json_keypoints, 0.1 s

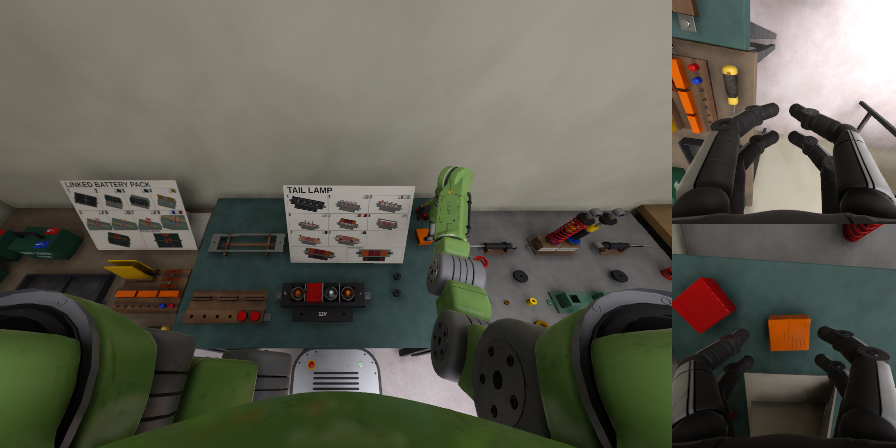R 570 -347 69, -1 -1 -100, -100 -8 1, 76, tips 18 -46 147, 18 46 147, -18 46 147, -18 -46 147. L 90 587 125, 0 15 -99, -99 -14 -3, 10, tips 18 13 146, 18 -13 146, -18 -13 146, -18 13 146. Base. Head 0 57. Camera 102 0 814, 55 0 -84, 0 -100 0
{"right": {"points": [571.0, -346.4, 189.0, 617.8, -343.5, 68.5, 521.9, -351.5, 69.5], "thumb": [18.0, -46.5, 146.6], "index": [18.4, 45.7, 146.6], "middle": [-18.4, 45.8, 146.6], "ring": [-18.4, -46.2, 146.7]}, "left": {"points": [89.8, 569.3, 243.1, 75.1, 585.2, 124.1, 105.3, 589.5, 124.9], "thumb": [18.4, 13.0, 146.0], "index": [18.4, -13.4, 146.4], "middle": [-18.4, -13.2, 146.1], "ring": [-18.4, 13.2, 146.4]}, "base": [0.0, 0.0, 0.000], "head": [-0.001, 0.993]}

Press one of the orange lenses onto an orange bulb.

{"right": {"points": [573.6, -344.9, 186.2, 620.7, -342.0, 65.8, 524.6, -350.1, 66.6], "index": [18.4, 46.3, 146.6], "middle": [-18.4, 46.3, 146.8], "ring": [-18.4, -46.4, 146.5]}, "left": {"points": [90.4, 569.4, 243.0, 75.7, 585.4, 124.0, 105.8, 589.7, 124.7], "thumb": [18.4, 13.1, 146.0], "index": [18.4, -13.5, 146.4], "middle": [-18.4, -12.7, 146.0], "ring": [-18.4, 13.4, 146.1]}, "base": [0.0, -0.1, 0.000], "head": [0.000, 0.991]}
